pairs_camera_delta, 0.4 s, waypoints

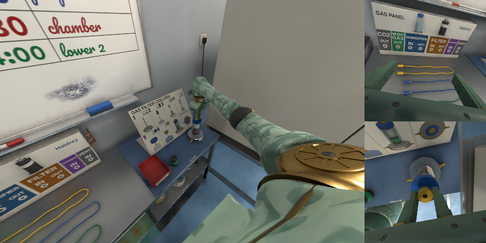R 95 -29 769, 0 77 64, 67 -47 57, 28. L -514 396 223, -47 -29 83, 87 -32 38, 110. Base. Head -37 40. Camera 658, 0 -77 -64

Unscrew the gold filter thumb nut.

R: position x=+0 y=+0 z=+0 rotation rx=+0.0 ry=+22.6 rz=+18.9 grip=+15 | L: position x=+0 y=+0 z=+0 | base forward=+0 left=+0 turn_left=+0.0
